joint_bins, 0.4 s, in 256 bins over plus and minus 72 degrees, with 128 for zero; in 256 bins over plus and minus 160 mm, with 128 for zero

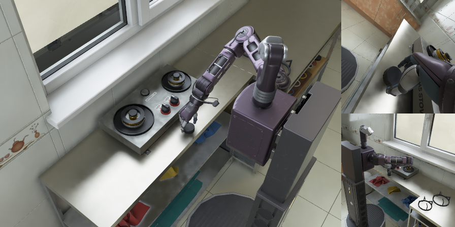R joints 91 47 -126 124 65 -24 6, 358 -58 15, 0 0 -100, 17 98 0, 41, tips 13 3 105, 13 76 105, 5 37 62, -8 33 56, -18 32 50. Torso joints 619. Base. Camera -209 808 1232, 41 -53 -74, -79 -61 0

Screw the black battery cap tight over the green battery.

127 128 128 127 127 128 128 127 128 130 128 128 126 128 128 128 128 128 128 128 128 128 128 128 128 128 128
